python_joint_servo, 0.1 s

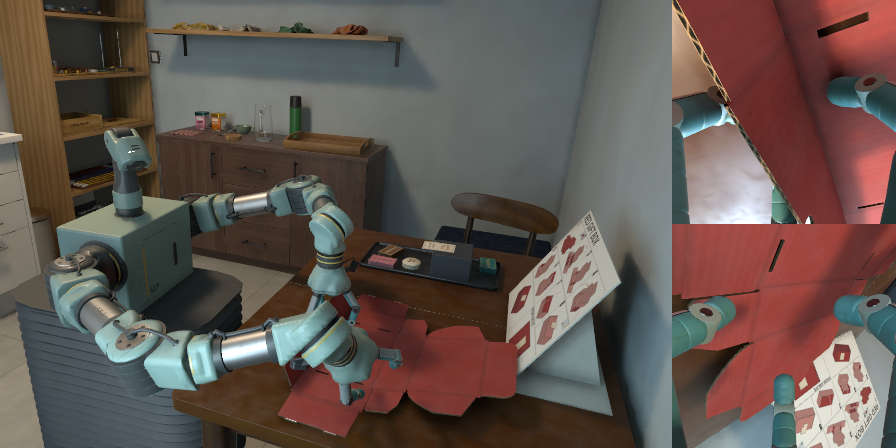R joints 92 37 -71 52 147 -98 -27, 668 -211 66, 20 69 -69, 19 67 72, 76, tips 0 -45 146, 40 23 147, -40 23 146. L joints 107 8 -96 75 -109 111 36, 532 -7 17, 0 0 -100, 100 10 0, 41, tips 0 41 143, 19 -11 133, -19 -11 132. Torso joints 65. Base. Camera 793 -962 620, -24 91 -34, 96 27 4
right.servo_j([1.603, 0.638, -1.234, 0.915, 2.569, -1.706, -0.473])
right.gripper.move(0.076)
right.move_thumb(0.000, -0.045, 0.146)
right.move_index(0.040, 0.023, 0.147)
right.move_middle(-0.040, 0.023, 0.146)
left.servo_j([1.867, 0.141, -1.672, 1.316, -1.900, 1.932, 0.633])
left.gripper.move(0.041)
left.move_thumb(0.000, 0.041, 0.143)
left.move_index(0.019, -0.011, 0.133)
left.move_middle(-0.019, -0.011, 0.132)
torso.move(0.065)
base.move(0.000, 0.000, 0.000)

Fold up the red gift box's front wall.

right.gripper.move(0.077)
right.move_thumb(0.000, -0.046, 0.146)
right.move_index(0.040, 0.023, 0.146)
left.servo_j([1.873, 0.133, -1.685, 1.296, -1.891, 1.926, 0.524])
left.gripper.move(0.035)
left.move_index(0.014, -0.008, 0.133)
left.move_middle(-0.015, -0.009, 0.132)
